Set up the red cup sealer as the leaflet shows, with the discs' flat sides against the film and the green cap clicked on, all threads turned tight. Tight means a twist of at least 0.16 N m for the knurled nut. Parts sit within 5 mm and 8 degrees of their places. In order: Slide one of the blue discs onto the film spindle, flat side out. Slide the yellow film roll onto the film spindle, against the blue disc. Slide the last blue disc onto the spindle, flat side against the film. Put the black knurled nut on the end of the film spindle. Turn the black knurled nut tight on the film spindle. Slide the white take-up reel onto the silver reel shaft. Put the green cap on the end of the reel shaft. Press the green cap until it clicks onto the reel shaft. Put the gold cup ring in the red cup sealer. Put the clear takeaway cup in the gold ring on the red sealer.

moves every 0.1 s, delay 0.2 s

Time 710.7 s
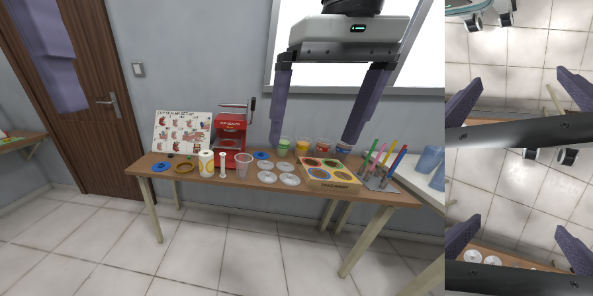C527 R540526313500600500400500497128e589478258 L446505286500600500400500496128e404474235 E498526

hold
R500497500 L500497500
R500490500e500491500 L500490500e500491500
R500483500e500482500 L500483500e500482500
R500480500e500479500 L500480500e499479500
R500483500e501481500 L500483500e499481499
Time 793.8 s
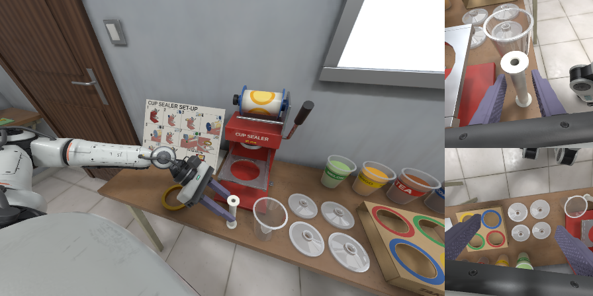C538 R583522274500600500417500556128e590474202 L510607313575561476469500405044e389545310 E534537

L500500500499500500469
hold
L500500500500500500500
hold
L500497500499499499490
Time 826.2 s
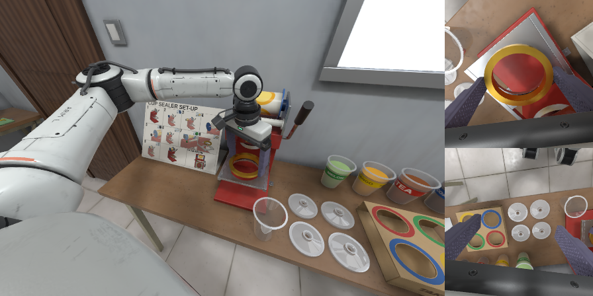C538 R583522274500600500417500556128e590474202 L520586344510599509433500574115e438521334 E534537

L499506500501500501500
L499507500
L500507500500500500500
L500507500
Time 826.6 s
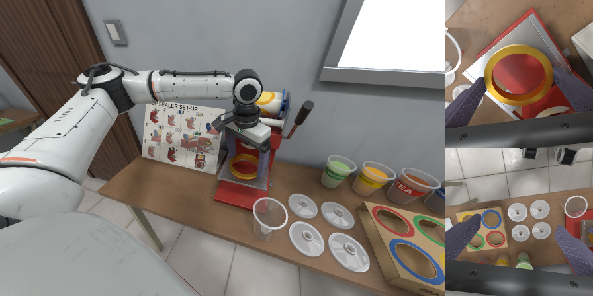C538 R583522274500600500417500556128e590474202 L519588344509599510433498574115e438522335 E534537

L500506500
hold
L500501500
hold
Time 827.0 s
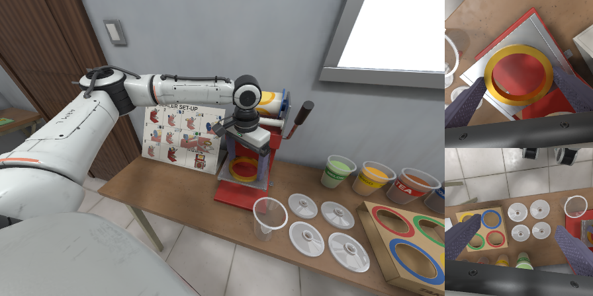C538 R583522274500600500417500556128e590474202 L519590344510599510433499574115e438523335 E534537

hold
L500501500500500500513
hold
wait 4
L500494500
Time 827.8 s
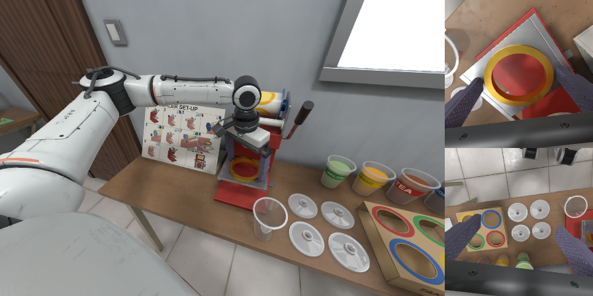C538 R583522274500600500417500556128e590474202 L519591344509599510433499574128e438523335 E534537

L500485500e500490498
L502480494500496500500
L506482483499490501500
L510486471498486501492
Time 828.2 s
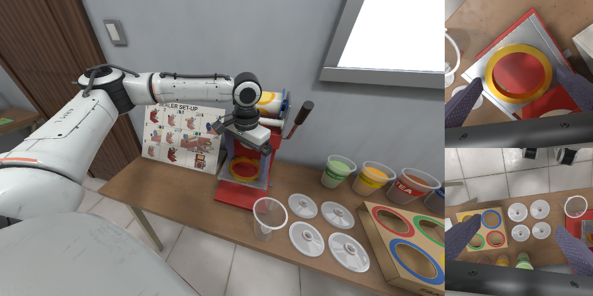C538 R583522274500600500417500556128e590474202 L520585343509599510431499573128e438520334 E534537

L514490460498485501500
L516497454499485501500
L517505454499487501500
L517514456498489500500e529495497
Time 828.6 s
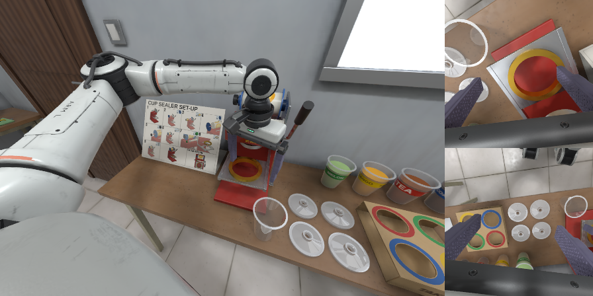C538 R583522274500600500417500556128e590474202 L525581329506599510419499558128e448515333 E534537

L516522460498491500500
L512523469498493500500
L507520481499495500500
L503514491
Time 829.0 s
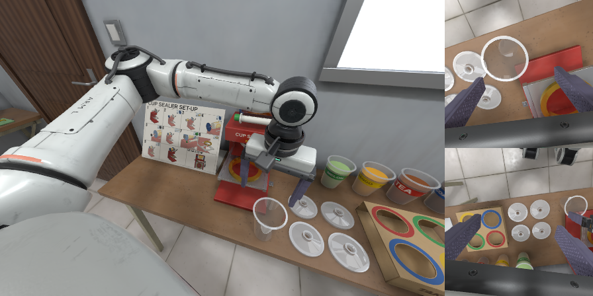C538 R583522274500600500417500556128e590474202 L532588311503600509410499544120e461515332 E534537

L501506497499499500500
hold
L500500500
hold
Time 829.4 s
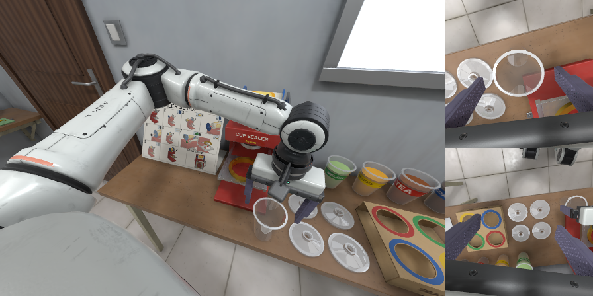C538 R583522274500600500417500556128e590474202 L533593307503600508409499541120e463517332 E534537

L500502500
L500506501500501499500
L501510501
L501510501
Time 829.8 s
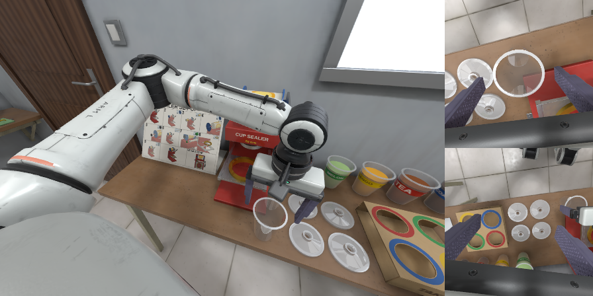C538 R583522274500600500417500556128e590474202 L533595307504600508409500541120e463518333 E534537

L500507500
hold
hold
hold
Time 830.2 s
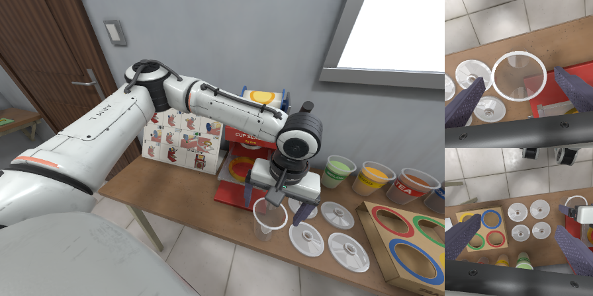C538 R583522274500600500417500556128e590474202 L533597307504600508409500541120e463519333 E534537

L500500500500500500470
hold
hold
hold
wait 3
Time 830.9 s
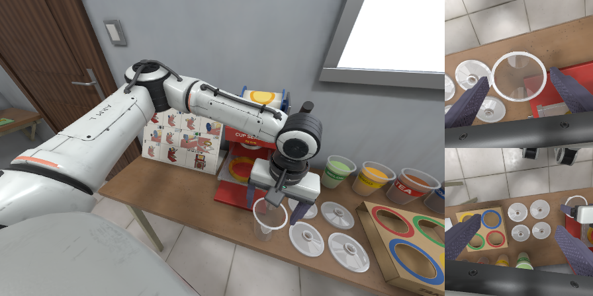C538 R583522274500600500417500556128e590474202 L533597307504600508409500541094e463519333 E534537

hold
L500495499500499500500
L499485498500497500500
L497472494500494500500
